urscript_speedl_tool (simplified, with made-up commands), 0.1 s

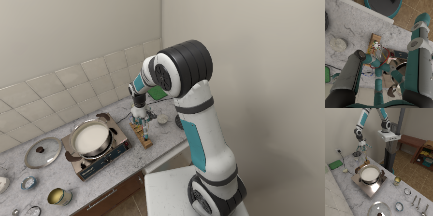R -117 727 461, -1 99 -13, -100 -1 1, 2, tips 0 -8 131, 107 -34 135, 7 6 133, -6 7 133, -110 -36 132. Base. Camera 1001, 0 79 62, 100 0 0

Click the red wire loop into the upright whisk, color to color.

speedl(in_tool([0.000, 0.000, 0.000, 0.00, 0.00, 0.00]), a=5)
rq_move(255)
set_thumb([0.000, 0.000, 0.000])
set_index([0.000, 0.000, 0.000])
set_middle([0.000, 0.000, 0.000])
set_ring([0.000, 0.000, 0.000])
set_little([0.000, 0.000, 0.000])
set_base([0.000, 0.000, 0.00])
